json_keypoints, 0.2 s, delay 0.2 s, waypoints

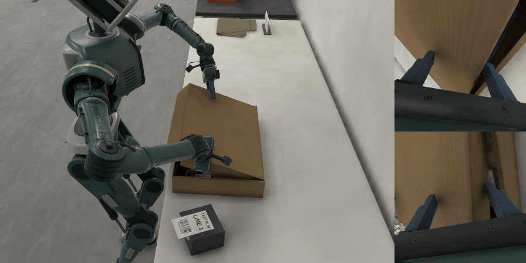R 415 -200 938, 17 63 -76, -9 -76 -64, 80. L 410 190 942, 19 -62 -76, -10 76 -65, 80. Base. Camera 430 -1174 1811, -5 79 -61, 100 7 1
{"right": {"points": [394.9, -275.5, 1029.4, 419.1, -162.5, 970.0, 410.4, -238.4, 905.8]}, "left": {"points": [387.8, 265.3, 1033.6, 405.2, 228.5, 910.0, 415.3, 152.4, 975.0]}, "base": [0.0, 0.0, 0.000]}

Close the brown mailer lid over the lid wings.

{"right": {"points": [415.3, -274.7, 1028.3, 439.5, -162.1, 968.5, 431.0, -237.5, 905.0]}, "left": {"points": [408.3, 265.3, 1033.7, 425.9, 227.9, 910.5, 435.9, 152.5, 975.3]}, "base": [-20.5, 0.0, 0.000]}
